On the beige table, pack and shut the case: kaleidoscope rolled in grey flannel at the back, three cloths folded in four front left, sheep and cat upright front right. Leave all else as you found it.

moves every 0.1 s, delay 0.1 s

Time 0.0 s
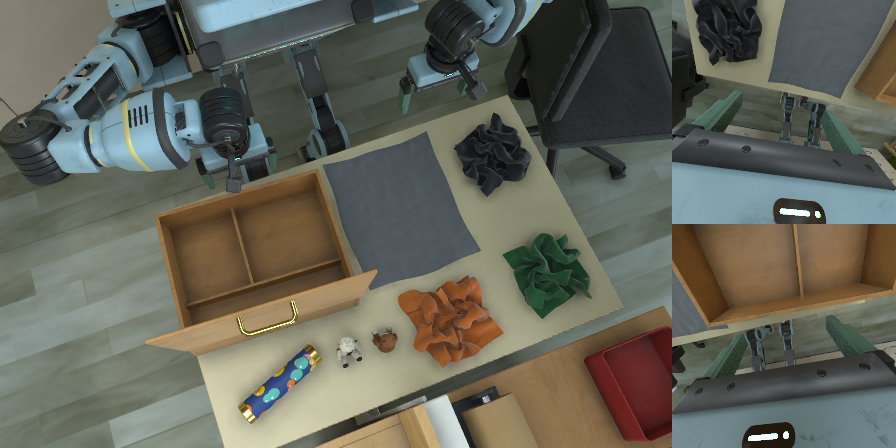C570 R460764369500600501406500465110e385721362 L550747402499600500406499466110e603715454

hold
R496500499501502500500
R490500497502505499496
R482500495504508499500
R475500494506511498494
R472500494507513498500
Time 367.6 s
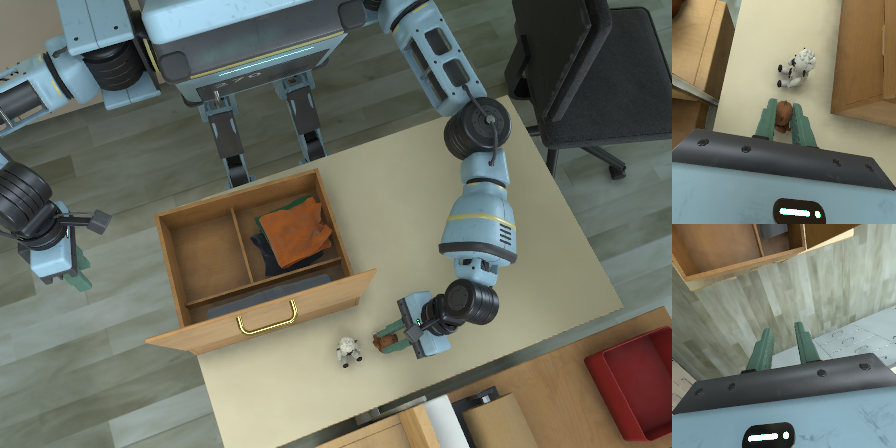C570 R403737312509597476529474408030e338716360 L528790294436574479469500595018e568739382

L500500500500500500496
hold
L500500500500500500496
hold
L500500500500500500496
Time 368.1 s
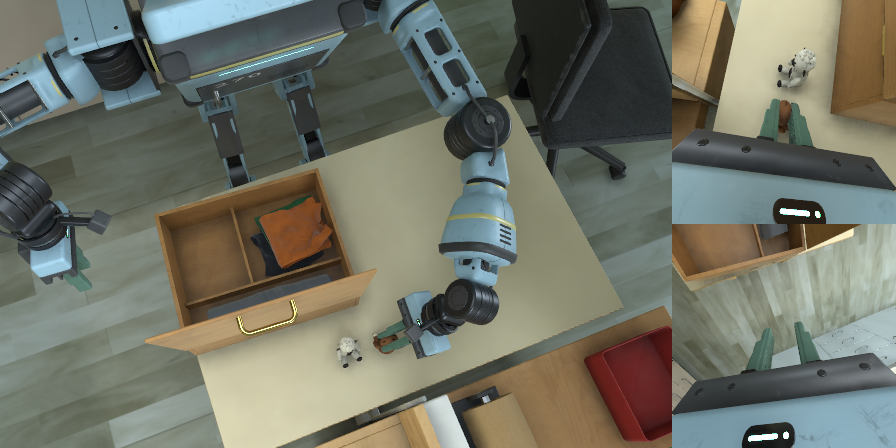C570 R403737312509597476529474408030e338716360 L528790294436574479469500595012e568739382

hold
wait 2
L503492501
L506483502
L511473505
L514468508
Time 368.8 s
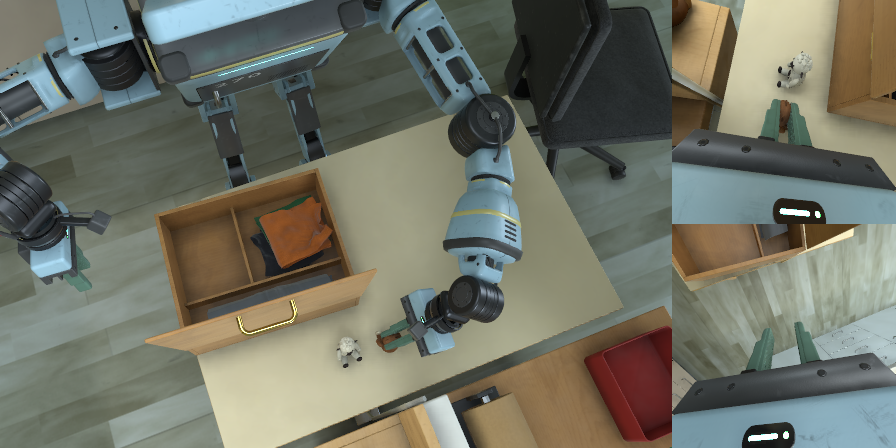C570 R403737312509597476529474408030e338716360 L530784295436574479469500595012e572736383

L516466512
L516468517500501500500e524482516
L513469520
L508473523
L503477526501501501500
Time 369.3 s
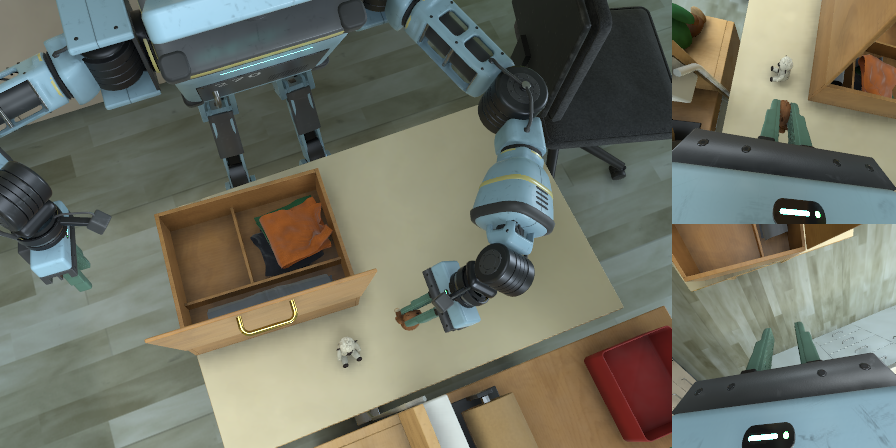C570 R403737312509597476529474408030e338716360 L537766305437574479469501595012e585728392

L499479529501502501500
L494482534
L491483537500501500500e521492527
L489486538e519492526
L487490536500501501500e515494522
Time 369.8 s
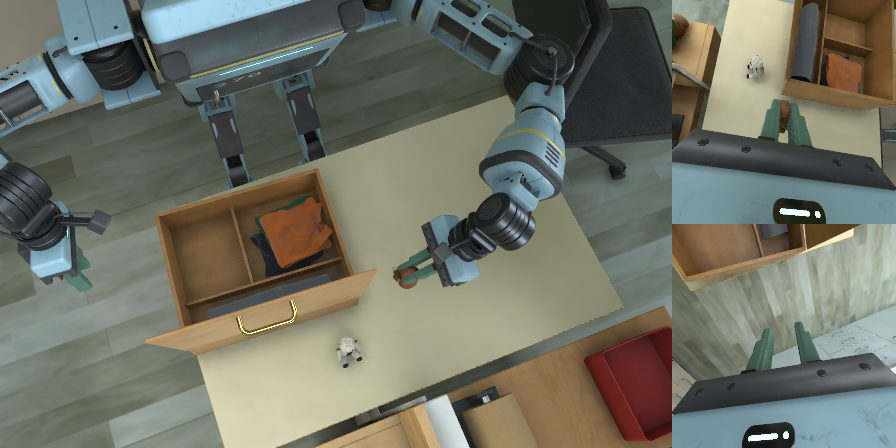C570 R403737312509597476529474408030e338716360 L534756323436575480471501596012e596724406

L482495533501502501500
L477495531
L472495530500501500500
L469496528500501500500
L468497523e501495501
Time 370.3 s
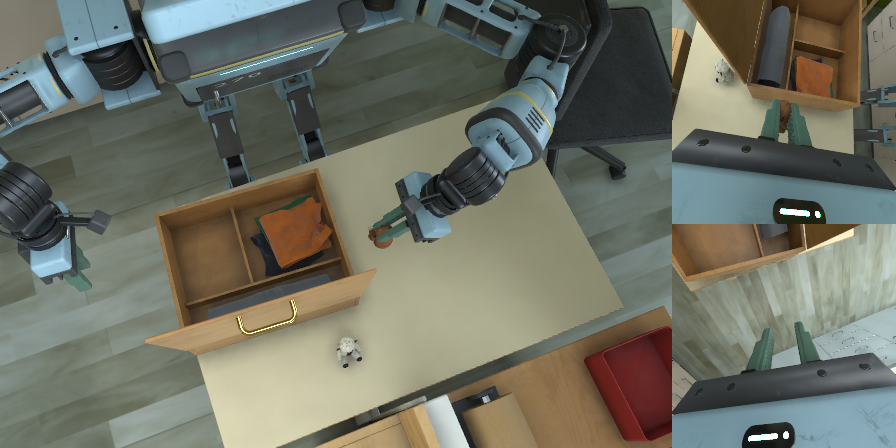C570 R403737312509597476529474408030e338716360 L521754341436575482473500596012e600723413

L468498518500501501500e497494494
L467499514e494496489
L466501511500501500500e491497485
L463501508e487496479
L461501505500501500500e483496475
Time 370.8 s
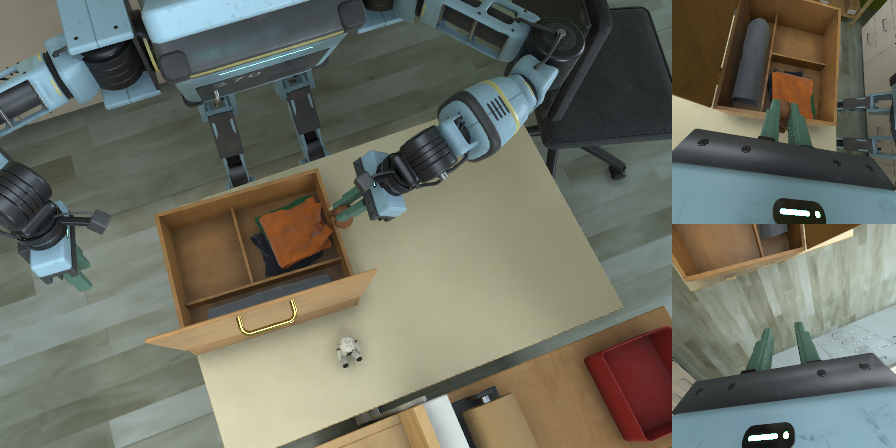C570 R403737312509597476529474408030e338716360 L502753348435574483474500597012e596720406

L459502502e481496473
L458501500e478495472
L460503499e477497473
L461502498e474496473
L461503497e472497474
